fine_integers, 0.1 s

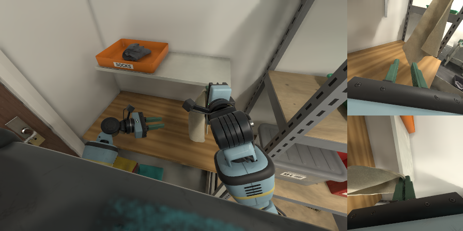R 485 4 1158, 94 26 -22, 21 7 97, 3. L 469 187 951, 55 -80 -23, -83 -56 -1, 30. Base. Head 15 47. Camera 86 21 1443, 66 18 -73, 26 -97 0
48538,449,115767,12031,15945,12615,301,46868,18664,95144,18542,-9874,14682,3041,0,0,0,2614,8216

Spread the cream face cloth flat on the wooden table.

48535,448,115780,12021,15927,12630,374,46865,18664,95146,18542,-9874,14682,3041,-7,0,0,2616,8215
